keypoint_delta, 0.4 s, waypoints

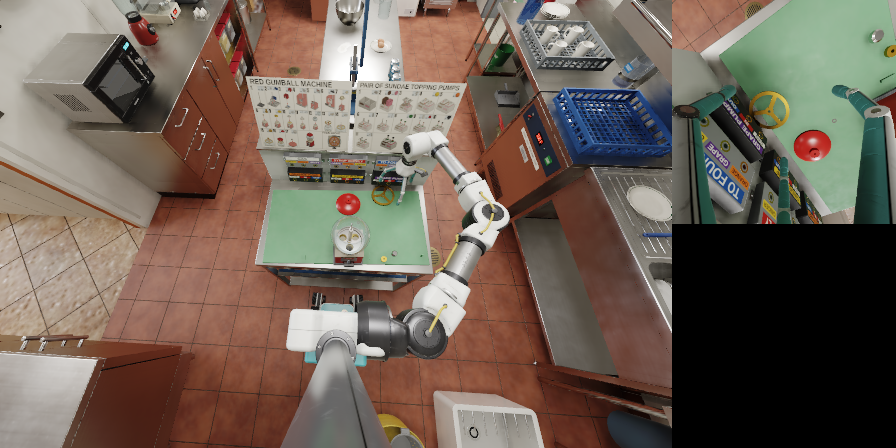R 292 938 601, 0 100 0, -88 0 -48, 160, tips 0 -87 200, 75 43 200, -75 43 200. Base. Camera 2026, 0 92 40, 100 0 0

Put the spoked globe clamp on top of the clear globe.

R472634521504500502496500497t500500500i500500500m500500500 B500500500
